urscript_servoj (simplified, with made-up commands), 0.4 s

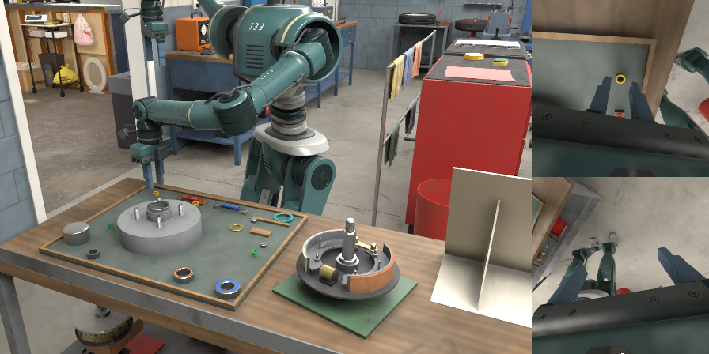R joints -4 123 21 131 -55 80 -135, 302 -286 1188, 0 0 -100, 0 -100 0, 110. L joints 69 21 -88 90 -110 84 5, 445 47 909, 0 0 -100, -91 -42 0, 29. Torso joints 487. Base. Camera 810 1270 1444, -47 -79 -39, -86 51 0
right: servoj([-0.0637, 2.1457, 0.3710, 2.2801, -0.9530, 1.4017, -2.3576])
right: rq_move(0)
left: servoj([1.1965, 0.3640, -1.5393, 1.5766, -1.9205, 1.4730, 0.0866])
left: rq_move(188)
set_torso([0.487])
set_base([0.000, 0.000, 0.0000])

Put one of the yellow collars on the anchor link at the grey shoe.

left: servoj([1.1574, 0.3530, -1.5671, 1.5390, -1.9628, 1.4291, 0.0859])
